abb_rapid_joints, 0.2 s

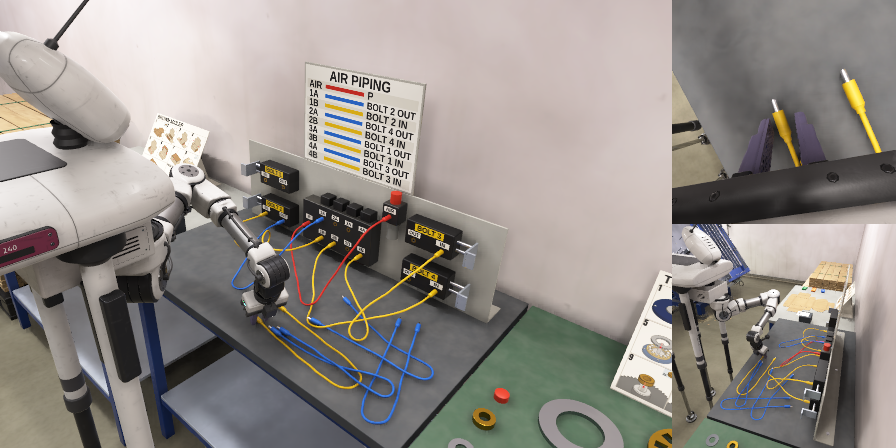R joints -44 101 107 142 -79 -95 -169, 540 -27 865, 12 40 -91, 95 -31 -1, 26. Torso joints 649. Base. Camera -150 -853 1705, 69 57 -46, 65 -76 4
MoveAbsJ [-44.2,101.2,106.8,141.7,-79.5,-95.5,-169.0], vmax, fine, tool0;
g_MoveTo 25.6;
Set_torso [649.0];
Set_base [0.0,0.0,0.0];

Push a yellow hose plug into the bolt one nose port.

MoveAbsJ [-44.2,101.2,107.0,141.6,-79.4,-95.4,-169.0], vmax, fine, tool0;
g_MoveTo 0.0;
